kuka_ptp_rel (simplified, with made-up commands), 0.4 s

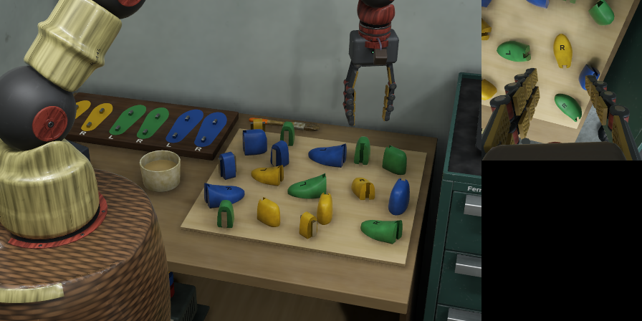R joints 36 44 18 64 0 53 -56, 624 -434 1000, 0 1 -100, 33 -94 0, 63. Torso joints 332. Base. Camera -886 -600 1822, 81 24 -53, 27 -96 -2

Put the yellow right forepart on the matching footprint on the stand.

PTP_REL {A1 -0.06, A2 0.30, A3 0.16, A4 -0.12, A5 0.00, A6 -0.33, A7 0.06}
SET_torso({t1 -34.3})
